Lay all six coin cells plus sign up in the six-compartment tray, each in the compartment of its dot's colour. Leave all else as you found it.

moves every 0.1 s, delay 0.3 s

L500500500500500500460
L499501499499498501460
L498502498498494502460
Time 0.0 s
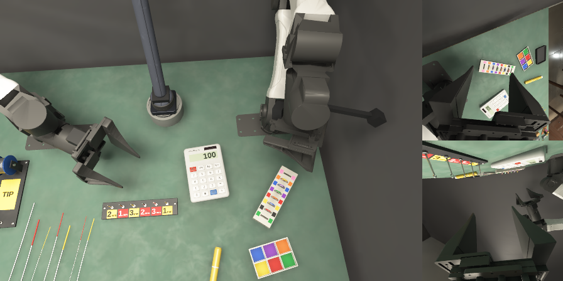C568 R452649291591520464536508593075 L555640297515592463458472414075

L497503496496489504468
L496504495495484505500
L495505494494481506500
L494505493493481507500
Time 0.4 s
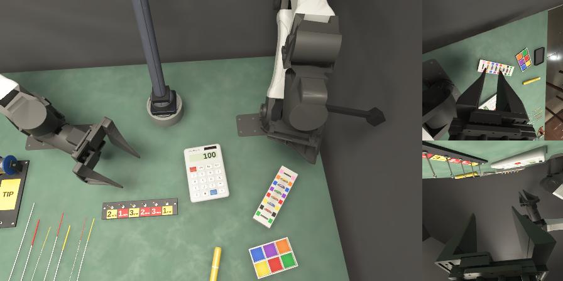C568 R452649291591520464536507593075 L555640297515591462462469413016

L494505493493481507500
L494506493493481507500
L494506493493480507500
L494506493493480507500
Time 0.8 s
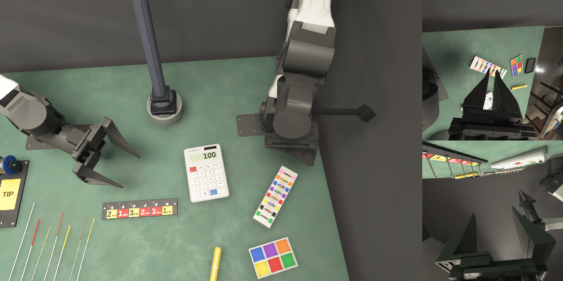C568 R452649291591520464536507593075 L553642294517589458487460409013

L494505493493480506500
L494506493493481506500
L494506493493481507500
L494506493493481507500
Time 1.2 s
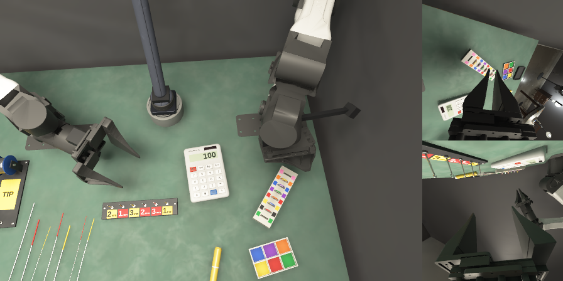C568 R452649291591520464536508593075 L551644292520587455514452414013

L494506493494480507500
L493506493494480507500
L493505492493480507500
L493504491492481506500
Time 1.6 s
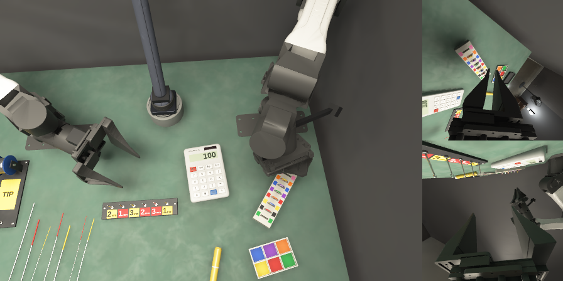C568 R452649291591520464536508593075 L548645289524585452539447425013

L494503491492481507500
L494504492492481507500
L493504492492481507500
L493505492492480507500
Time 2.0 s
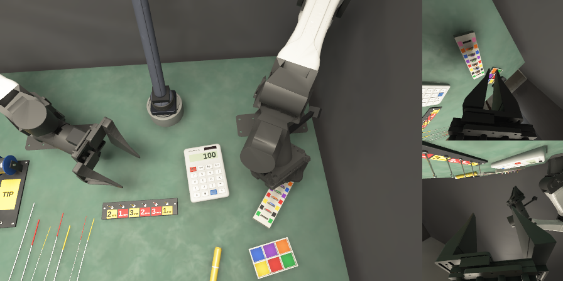C568 R452649291591520464536507593075 L546648287529583452561446442013

L493504491492480507500
L494505491493480507500
L494504491493481507500
L493505491492481507500
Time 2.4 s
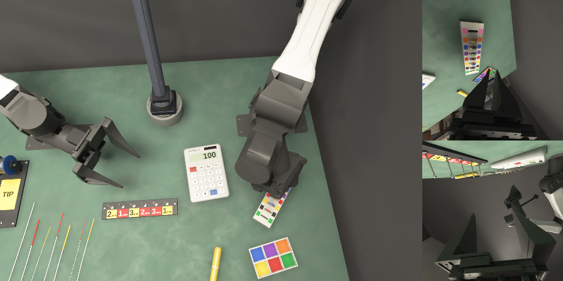C568 R452649291591520464536507593075 L544650285533582453578448465013

L494504492492480507500
L494505492492480507500
L494505492492480507500
L495505492493480507500
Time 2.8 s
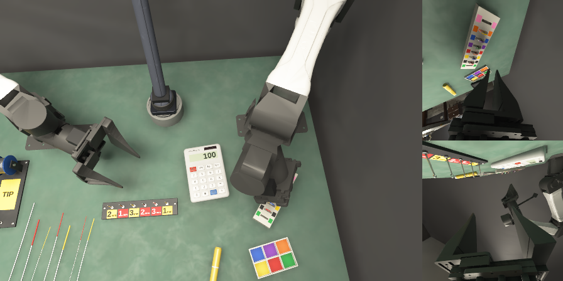C568 R452649291591520464536507593075 L541652282537581454588453490013

L495504492493480507500
L494504492492480507500
L494505492492480507500
L495506493493480507500
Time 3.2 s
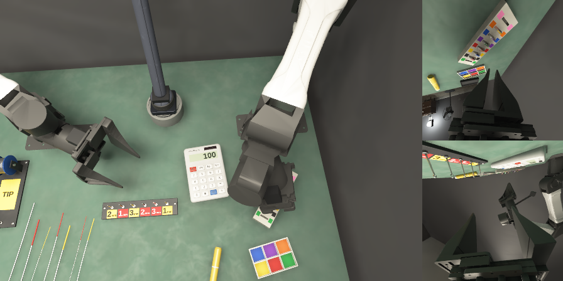C568 R452649291591520464536507593075 L539654280541580457591462517013

L496506493493480506500
L496506493493480506500
L495507493493480507500
L495507493493480507500
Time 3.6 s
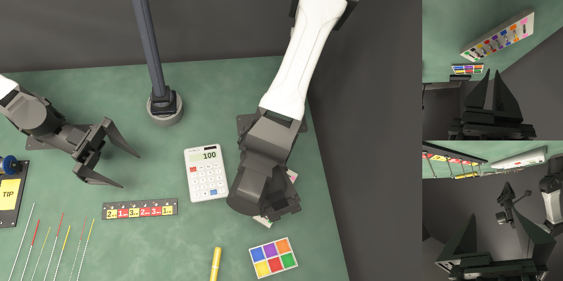C568 R452649291591520464536508593075 L537657277544581461586473543013

L496507494493480507500
L496506494493480507500
L496506495493481507500
L497506496493482506500
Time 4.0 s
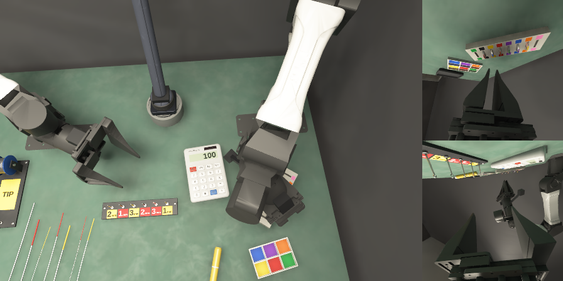C568 R452649291591520464536508593075 L535659275547581465574485565013

L498506497495485505500
L498506498496488504500
L499506500498492503500
L500505501499495502500
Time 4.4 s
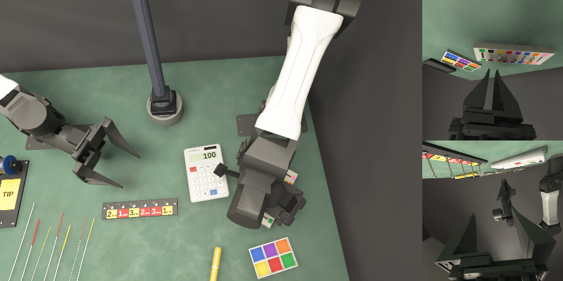C568 R452649291591520464536507593075 L534662273548582469557498582013

hold
L500502500
hold
hold
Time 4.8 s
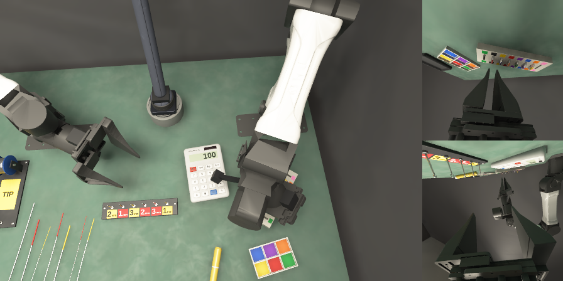C568 R452649291591520464536507593075 L533663273548583471549502587013

hold
L500504499
L500507497
L500510497
L499512498
L499512500
L500511500
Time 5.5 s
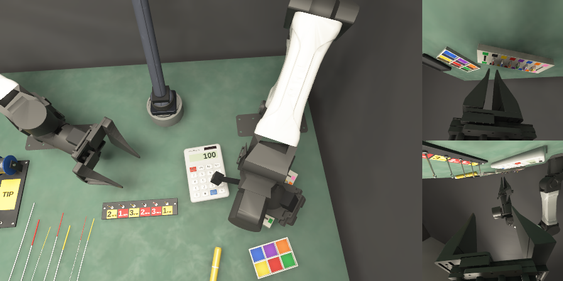C568 R452649291591520464536507593075 L533664272548583471549502587013

L501509500
L499506501
hold
hold
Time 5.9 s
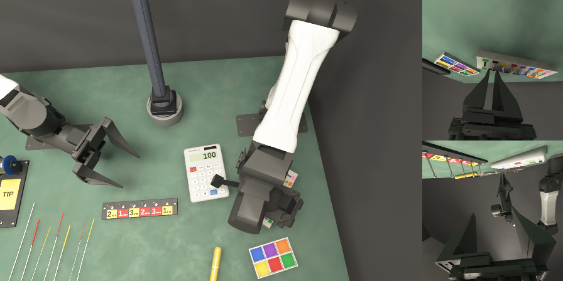C568 R452649291591520464536507593075 L533668271548583471549502587013

L501502500500499501487
hold
hold
hold
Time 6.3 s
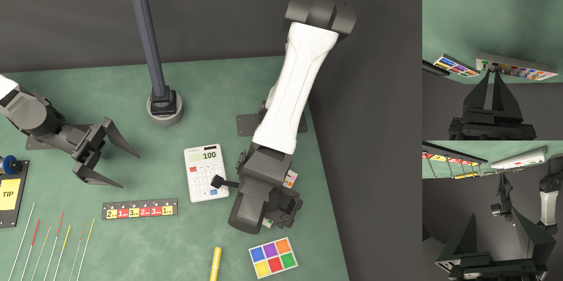C568 R452649291591520464536507593075 L533669272548583471549502587012

hold
hold
L500497501
L500491501
L500483500498500503500
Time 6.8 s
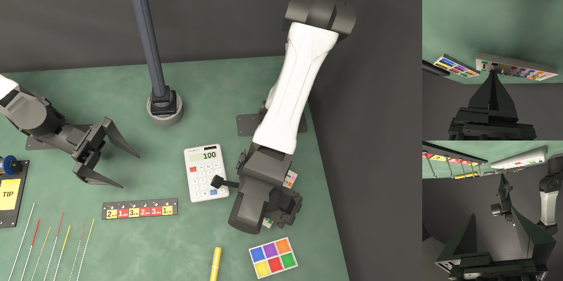C568 R452649291591520464536508593075 L533669272548583471548503587002

L500477497495501507500
L501476489492502511500
L502479479490502513500
L503485470488502514500
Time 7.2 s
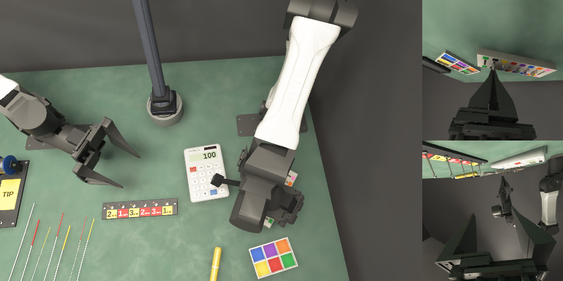C568 R452649291591520464536507593075 L533665272546583470549505587002

L503491464487503514500
L504496462487503514500
L504501463488503514500
L505507465489503514500
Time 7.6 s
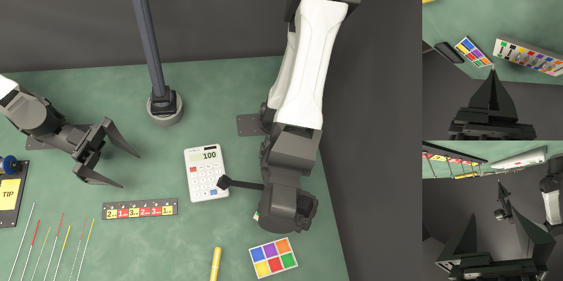C568 R452649291591520464535507593075 L534659264531585458548524584002

L504510468489503514500
L504512474489502513500
L503513480490502512500
L502512487492502510500
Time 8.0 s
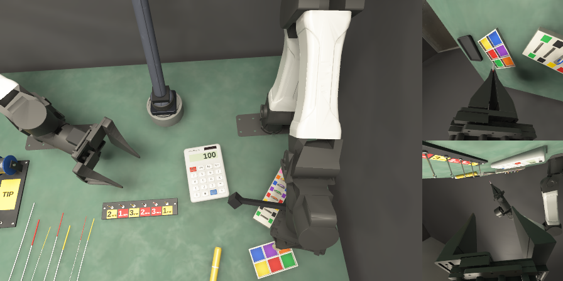C568 R452649291591520464536507593075 L535659249514581443545546577002

L501510493494502508500
L500507498496501505500
L500505500
L500503500499500501500
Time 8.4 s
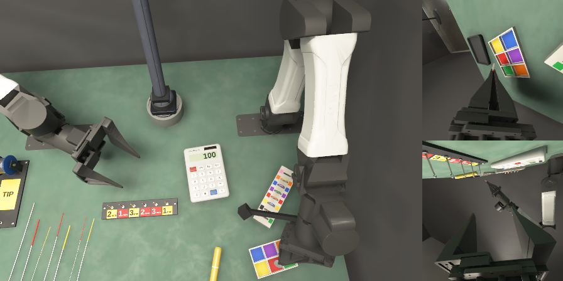C568 R452649291591520464536508593075 L536663242500575434539561569002

hold
hold
hold
L501506500
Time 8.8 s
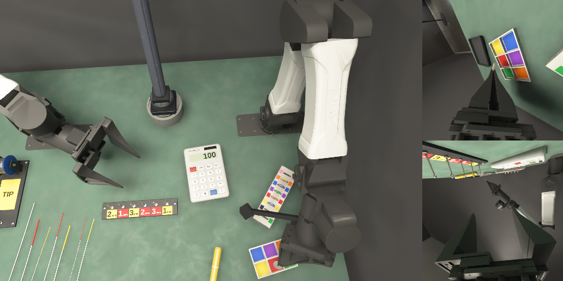C568 R452649291591520464536507593075 L536664242498573431537564567002

L500510499500499502500
L500514499
L500515499
L501514499500499501500
L501512499
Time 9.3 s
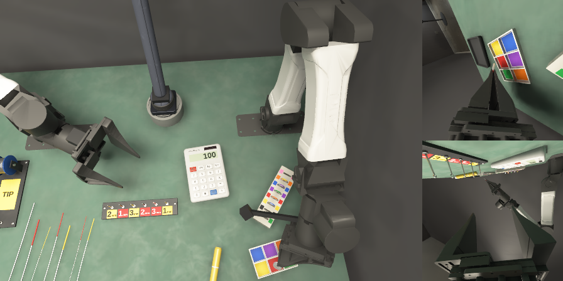C568 R452649291591520464536508593075 L536666242497572431536565567002

L500509500
L500506500500500501511
hold
hold
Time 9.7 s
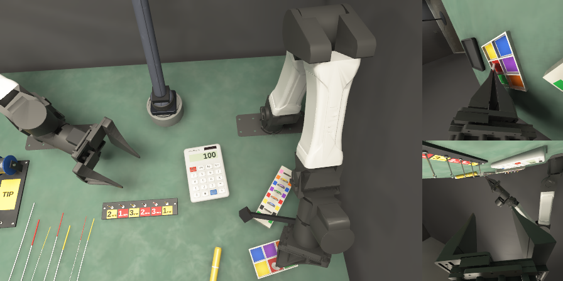C568 R452649291591520464536507593075 L536671241497572431536565567002

L499502501501500500500
hold
L501502501
hold
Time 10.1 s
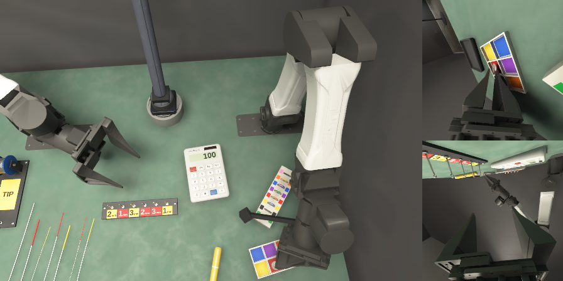C568 R452649291591520464536507593075 L536672241497572431536565567013

hold
L501500502
L503497505
L504493508503500497500
L506488510505499494500
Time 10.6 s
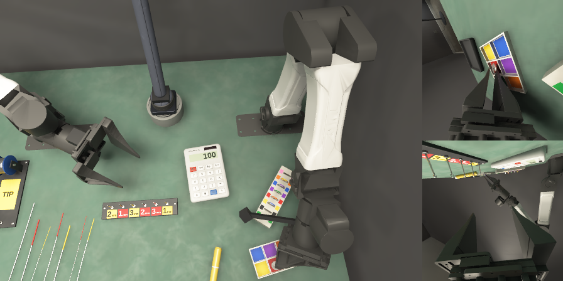C568 R452649291591520464536507593075 L536672241497572431536565567013

L506483514508498490500
L505479519510498487500
L501478527511499486500
L499481534511498485500
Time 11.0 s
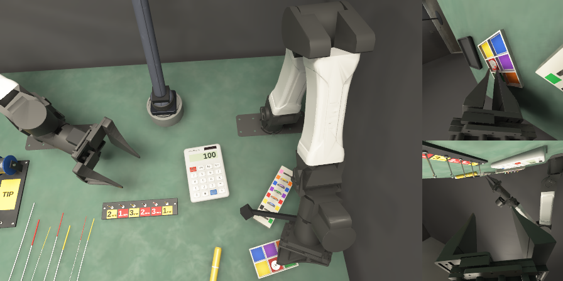C568 R452649291591520464536507593075 L537670244500575434537561570013

L498485539512498485500
L497489540512498485500
L496493539511498486500
L495497537511498486500
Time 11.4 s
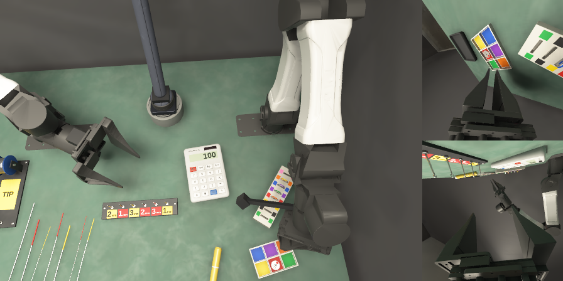C568 R452649291591520464536508593075 L538663253515582445544544578013

L495501532511498486500
L497504524510498486500
L498506516508498489500
L499507509506499491500
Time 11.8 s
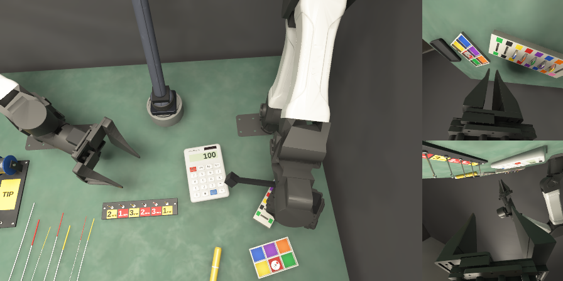C568 R452649291591520464536507593075 L537661268532586459549522585013

hold
L500503500502500497500
L500501499
hold
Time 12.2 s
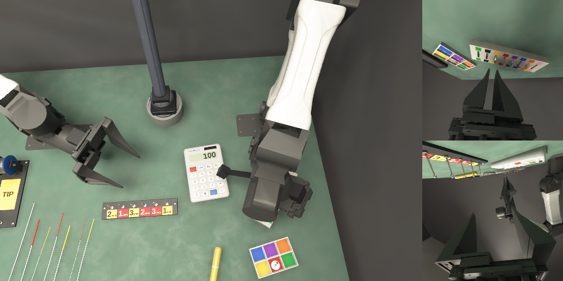C568 R452649291591520464536508593075 L536663275545584470549505587013

hold
L499502499
L499504499500499499500
L499507499
L499510500
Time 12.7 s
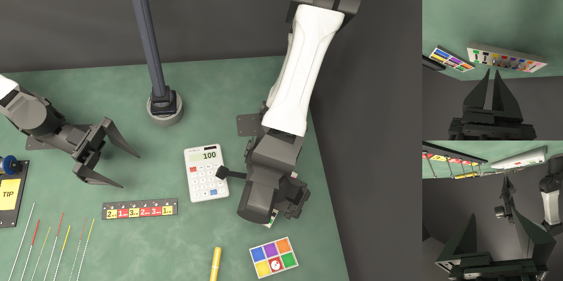C568 R452649291591520464536508593075 L536664276547583471549502587013

L500510500500500499500
L500509500
L500507500
L500505501
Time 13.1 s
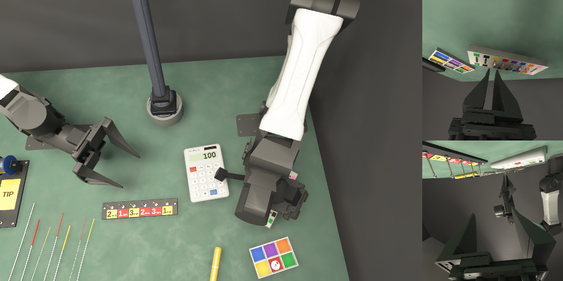C568 R452649291591520464536508593075 L535666275548583472548502588013

hold
L500502500
L500502500500500499487
hold
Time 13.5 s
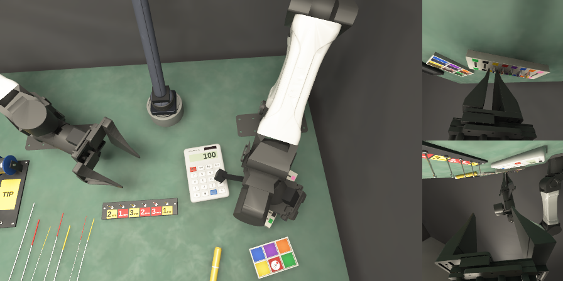C568 R452649291591520464536507593075 L535669275548583472548502588013

hold
hold
hold
hold
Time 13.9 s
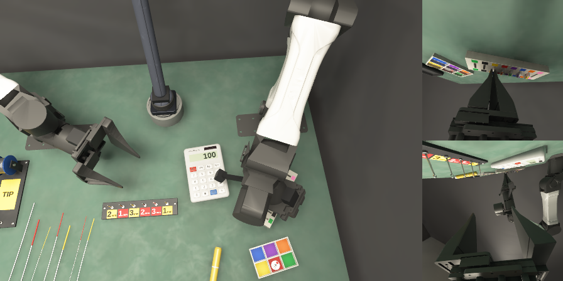C568 R452649291591520464536508593075 L535669276548583472548502588002

L500497500
L500492500
L500487500501504498500
L500484499503508496500
L499483497505513494500
L499482495506516492500
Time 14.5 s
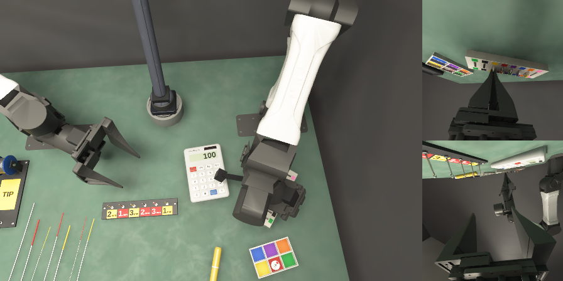C568 R452649291591520464536508593075 L535668276549583472549501587002

L497484490507518490500
L495487486507518490500
L493491482507519490500
L493494481507519490500
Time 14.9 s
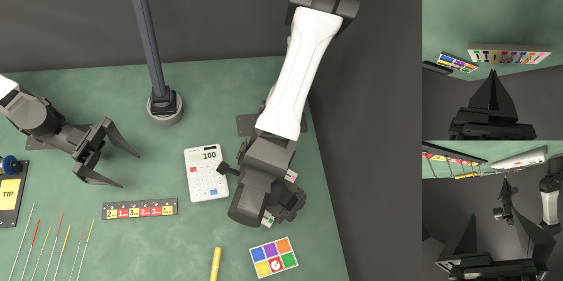C568 R452649291591520464536508593075 L535662275550581469563491578002

L493496480508519490500
L492498479508519490500
L492499479507519490500
L491500479507519490500
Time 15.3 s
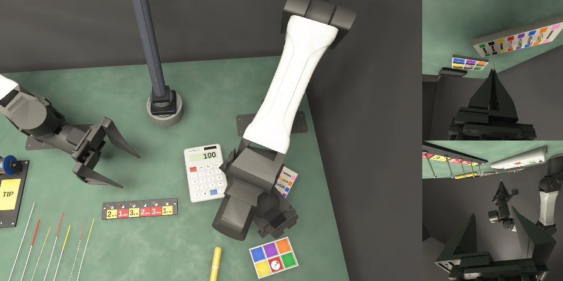C568 R452649291591520464536508593075 L533659268552577464577475559002

L492501479507518490500
L492502479507519490500
L492504479507519491500
L492505479507519491500
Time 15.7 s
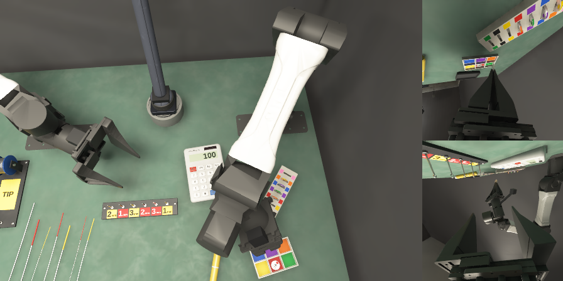C568 R452649291591520464536507593075 L530658261552575459585460536002

L492506480507518490500
L493507482507518490500
L494508485507518491500
L496509488506517491500
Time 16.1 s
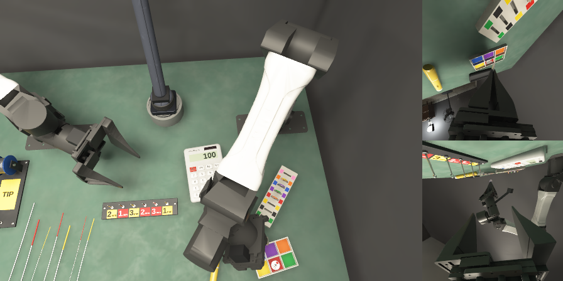C568 R452649291591520464536507593075 L527660254550573454585448510002

L497509492505514493500
L498509496504510495500
L499506498503506497500
L499505499
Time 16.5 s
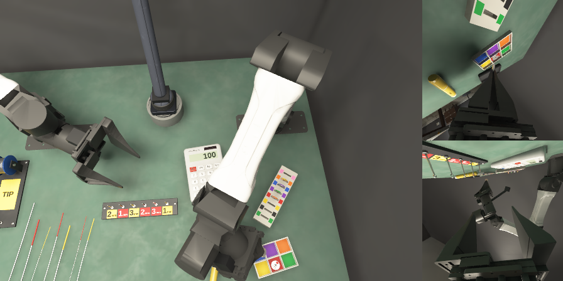C568 R452649291591520464536508593075 L525663248548571449578439487002

hold
L499503501
hold
L499503501501501499500
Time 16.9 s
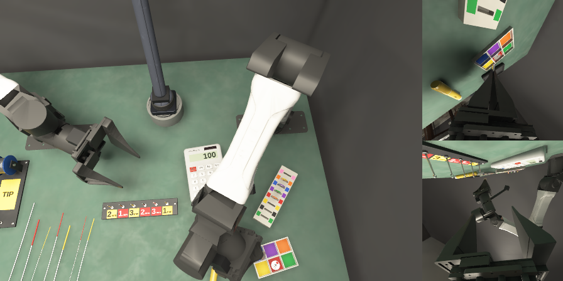C568 R452649291591520464536507593075 L525664247547571448575436481002

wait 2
L499504501
L499508501
L498511501
L498513501
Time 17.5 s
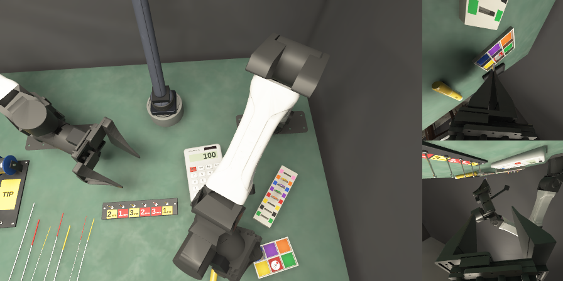C568 R452649291591520464536508593075 L525665247547571448574436480002

L499513501
L500512501
L500509501
L499506500499500499511
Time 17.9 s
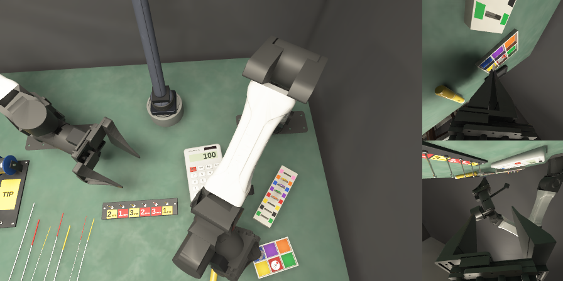C568 R452649291591520464536508593075 L524668248547571448574436480002

hold
hold
hold
hold
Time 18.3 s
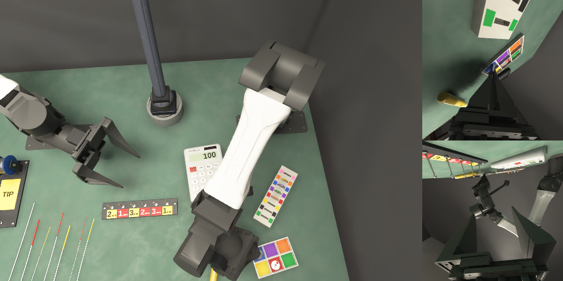C568 R452649291591520464536507593075 L524671248547571447574436480012

hold
L499501502
L497499503500499500500
L494496504499496501500
L492492504497492503500
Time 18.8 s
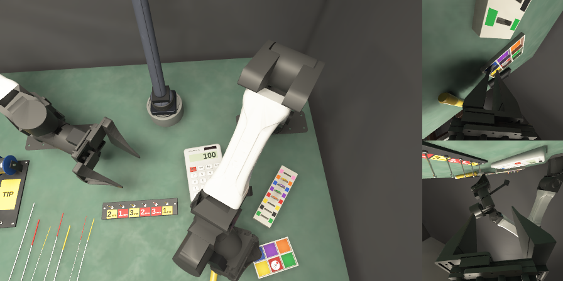C568 R452649291591520464536508593075 L524671248547571447574436480013

L493487504495488506500
L496485506494484508500
L499484511493482509500
L501484515492482510500
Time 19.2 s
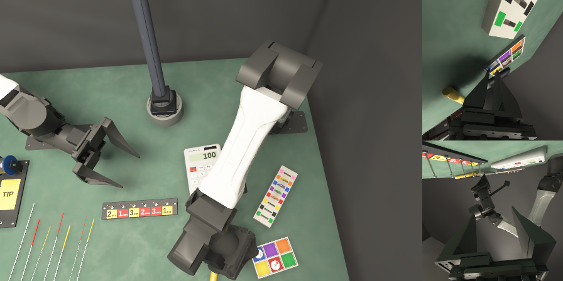C568 R452649291591520464536507593075 L522669249548571449577438486013

L505485517491482510500
L508488518491482510500
L511492521492481510500
L513494523493481510500
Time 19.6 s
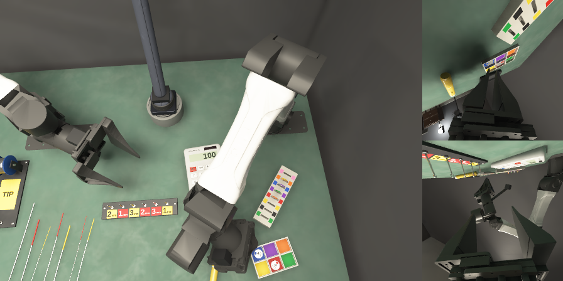C568 R452649291591520464536507593075 L522664254551573454584447510013

L514495523493481510500
L514496522493481510500
L514498522493481510500
L514499522493481510500
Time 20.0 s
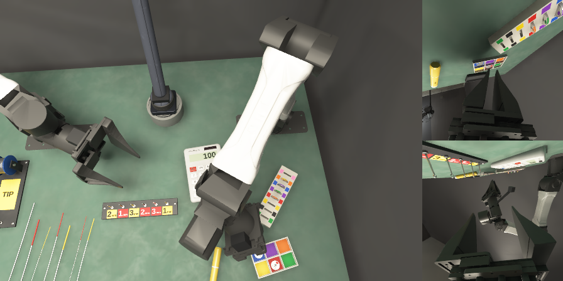C568 R452649291591520464536507593075 L526661261553574459584460536013

L514500523493481510500
L513501523493481510500
L513502521493482510500
L513504519493482510500
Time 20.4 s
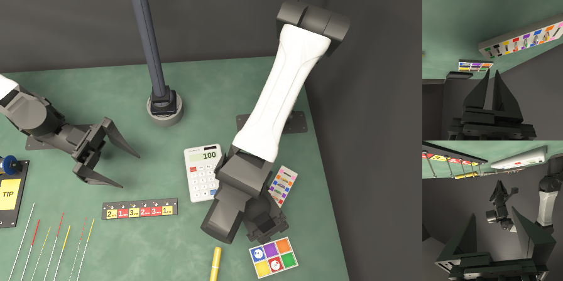C568 R452649291591520464536508593075 L531660269552577464577475559013

L511505517493482510500
L509507515494483509500
L506508510495487507500
L504507506496490505500
